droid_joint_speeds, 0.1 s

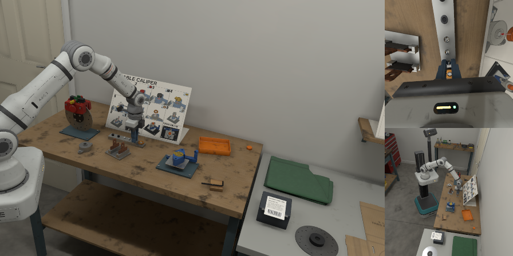R joints -34 49 87 0 44 68, 564 341 30, 0 0 -100, 56 83 0, 10. Torso joints 541. Base. Camera 379 -1023 852, 29 83 -47, 95 -28 10

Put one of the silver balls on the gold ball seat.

[0.02, -0.08, 0.02, 0.00, 0.07, -0.02, 1.00, 0.001, 0.000, 0.000, 0.00]
